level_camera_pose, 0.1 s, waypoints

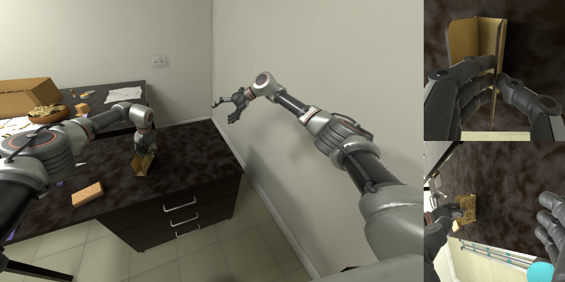R 55 383 660, -71 68 18, 71 70 12, 100, tips 0 -60 145, 23 58 147, 0 58 147, -23 58 147. L -340 555 545, -20 98 0, 98 20 -3, 0, tips 0 9 144, 23 -6 145, 0 -6 146, -23 -6 145. Base. Camera 1361, 0 66 75, 100 0 0
R514596415429568518571570512100t500500500i500500500m500500500r500500500 L415639386480598500598520497000t500500500i500500500m500500500r500500500 B500500500

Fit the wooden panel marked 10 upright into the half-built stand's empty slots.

R514596415429568518571570512101i500501500r500501500 L413639386488599500599512497000t500474485i500514493m500515493r500514493
